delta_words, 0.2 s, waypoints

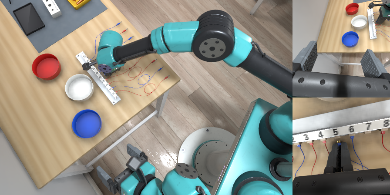R -171 907 388, -20 97 -16, -62 0 78, 5. L -80 622 -1, -71 42 56, 70 42 58, 94. Camera 927, 0 96 28, 100 0 0

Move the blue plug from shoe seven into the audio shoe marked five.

R left 3 up 1 near 3 close 5
